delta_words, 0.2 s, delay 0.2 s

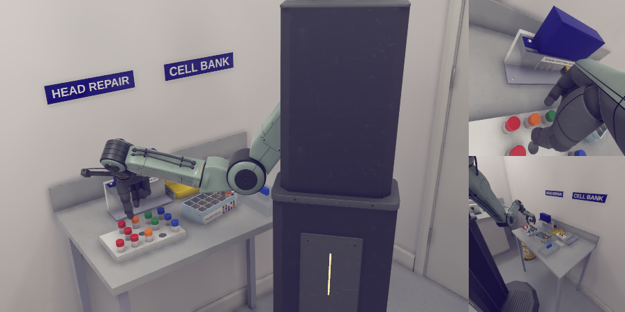R -331 727 1304, 1 100 1, 9 -1 100, 28, tips 19 24 149, 20 88 150, 8 53 89, -14 49 80. Base. Camera 821, -1 40 92, 100 4 0

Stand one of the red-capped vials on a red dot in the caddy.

R left 36 down 13 near 19 tipnear 1 open 1t500500500i500500500m500500500r500500499 B500500500
